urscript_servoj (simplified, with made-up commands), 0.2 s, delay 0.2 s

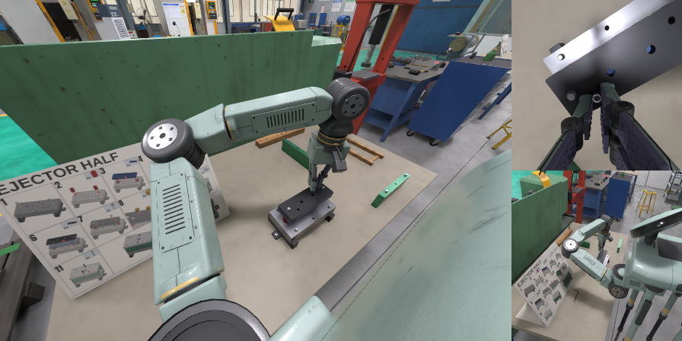R joints 8 106 73 108 69 101 92, 413 -398 131, 0 0 -100, 54 84 0, 8. Torso joints 618. Base. Camera 225 -48 504, 61 -42 -67, -57 -82 0
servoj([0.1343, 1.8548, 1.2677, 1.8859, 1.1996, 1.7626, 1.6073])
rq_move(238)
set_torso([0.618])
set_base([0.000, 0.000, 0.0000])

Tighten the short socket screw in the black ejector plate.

servoj([0.1265, 1.8671, 1.2765, 1.8870, 1.1895, 1.7467, 1.5396])
rq_move(224)
